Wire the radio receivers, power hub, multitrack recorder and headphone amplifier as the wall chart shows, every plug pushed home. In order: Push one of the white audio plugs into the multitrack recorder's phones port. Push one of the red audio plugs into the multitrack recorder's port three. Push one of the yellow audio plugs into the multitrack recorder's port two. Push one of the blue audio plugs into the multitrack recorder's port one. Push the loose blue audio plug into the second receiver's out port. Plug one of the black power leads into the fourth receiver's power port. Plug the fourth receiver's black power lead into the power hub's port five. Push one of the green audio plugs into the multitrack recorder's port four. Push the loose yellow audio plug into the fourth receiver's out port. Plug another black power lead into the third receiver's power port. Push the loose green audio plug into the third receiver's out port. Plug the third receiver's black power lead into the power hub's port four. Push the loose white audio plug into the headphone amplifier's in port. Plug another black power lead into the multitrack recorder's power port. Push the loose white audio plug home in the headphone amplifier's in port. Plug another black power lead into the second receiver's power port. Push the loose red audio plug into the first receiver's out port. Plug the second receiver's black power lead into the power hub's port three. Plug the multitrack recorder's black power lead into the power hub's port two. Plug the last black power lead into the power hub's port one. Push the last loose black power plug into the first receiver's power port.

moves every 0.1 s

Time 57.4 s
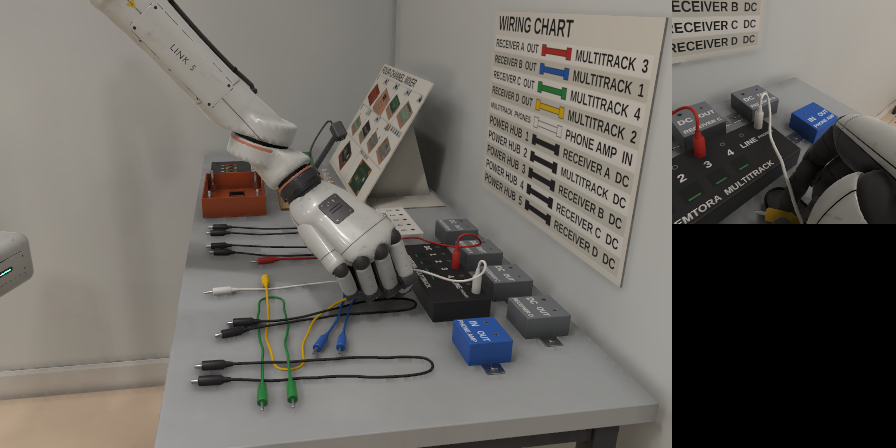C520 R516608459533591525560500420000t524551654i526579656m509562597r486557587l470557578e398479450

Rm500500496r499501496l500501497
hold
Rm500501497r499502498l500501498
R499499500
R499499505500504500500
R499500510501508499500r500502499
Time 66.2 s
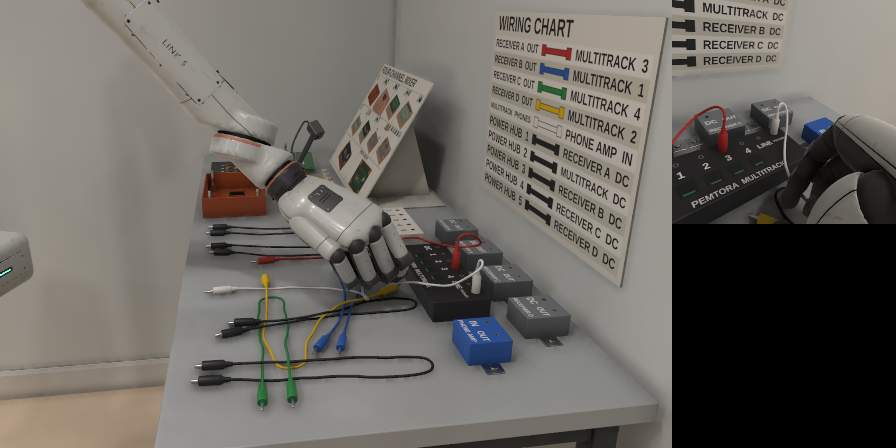C520 R514606464537591521569489428004t525548655i526585656m509562605r486557594l470555585e395478451

R505515499m500500501
R504514500
R502509501
R500503500500500499500
hold
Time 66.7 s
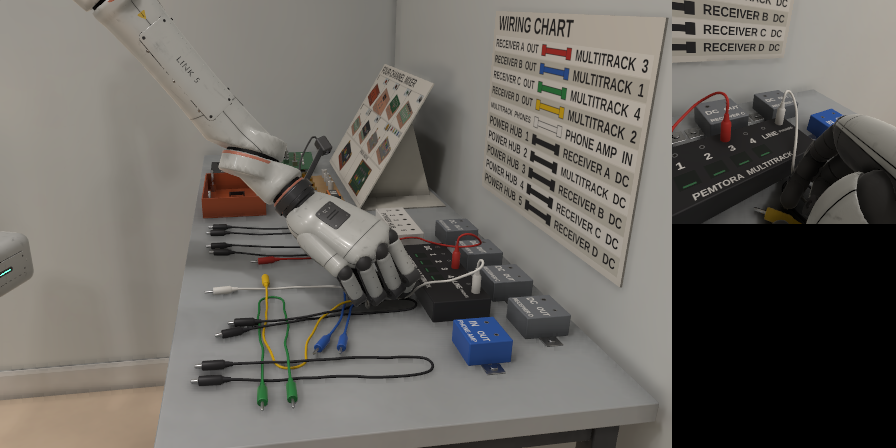C520 R516612464537591521568489427004t525548655i525585656m509562606r486557594l470556584e400482453

hold
Rt500503500i500498500
Rt500505500i500495500
hold
Rt500504500i501495500
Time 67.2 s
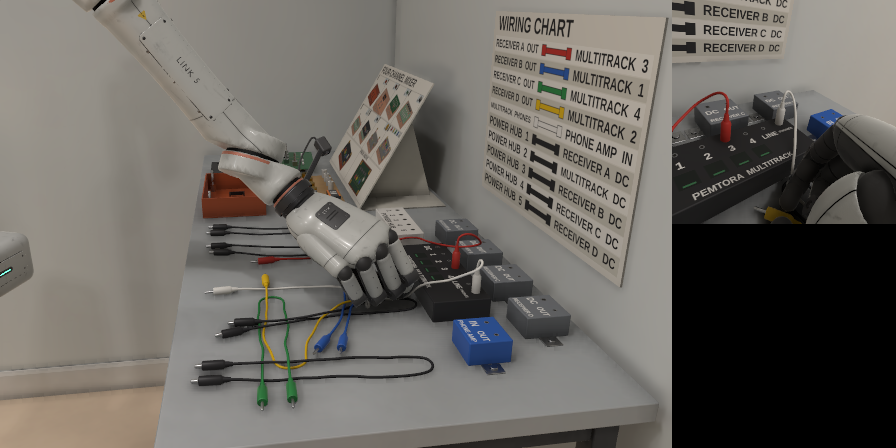C520 R516612464537591521568489427000t525552655i526582657m509562606r486557594l470556584e400482453

Rt500503500i501495500
Rt500498500i501495500
Rt500501499i500498499m500500499
Rt500504498i500496498m500500496r500500496l501500496
Rm500499495
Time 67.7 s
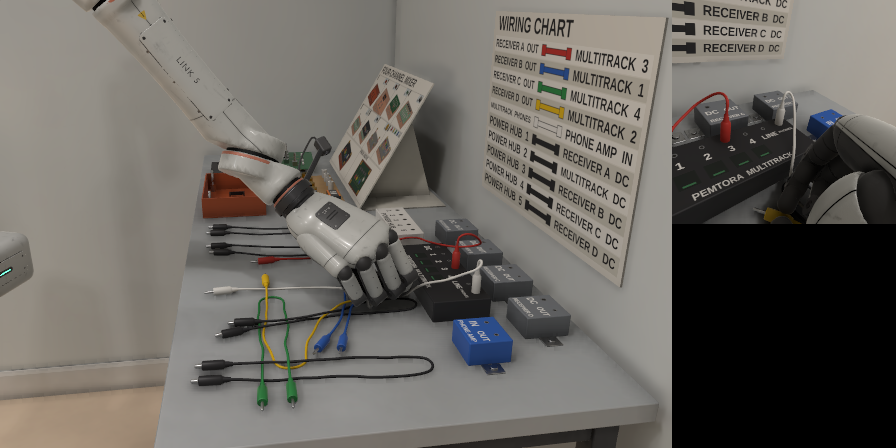C520 R516612464537590521568489427000t525552655i526579657m509562604r486557593l470556584e400482453

R499497500t500504499m500500495r500500496
R499494499t500503499i500498499m500500495r500500496l500501497
R499490499r500501497l500501497
R499488499m500500497
R499491500r499502498
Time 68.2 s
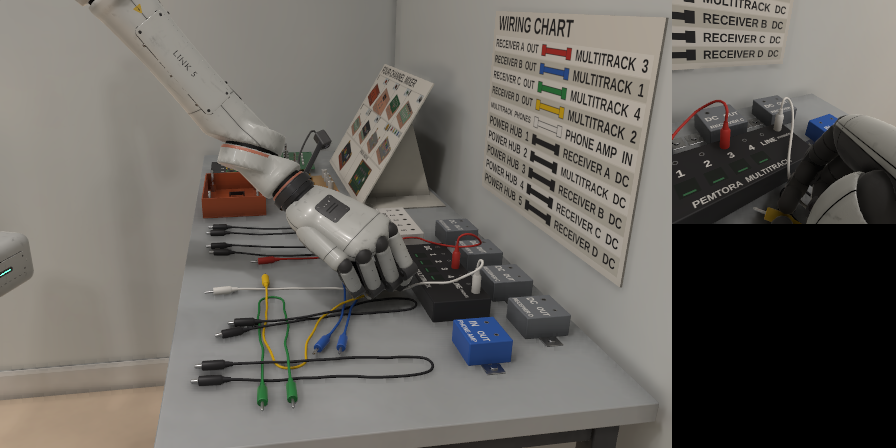C520 R516609464537590521568489427000t524553655i526579657m509562597r486557587l470557578e398480452

hold
hold
R499499499
hold
R499500499
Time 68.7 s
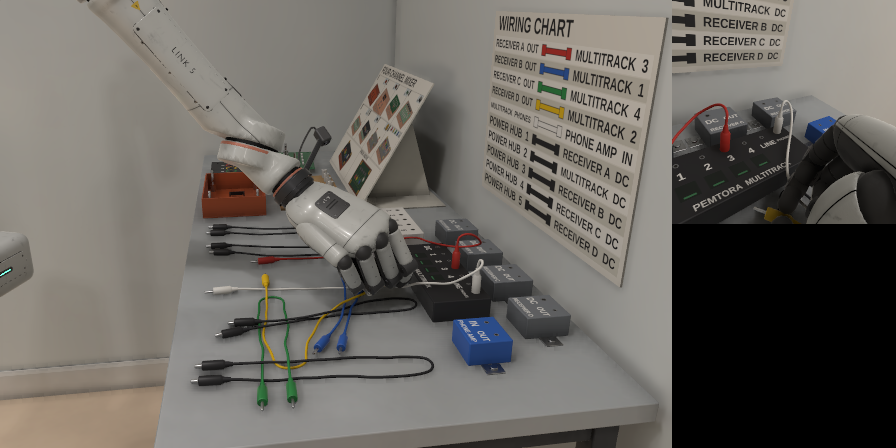C520 R516608464537590521568489427000t524553655i526579657m509562596r486558586l469557578e398480452

R499505499
R499510499
R499509499t500502499i500499499m500500502r500500502l501500502
R499504500t500499499i500502499m499501505r500500503l501498504
Rt500497500i499504500m499501506r500501505l501498504
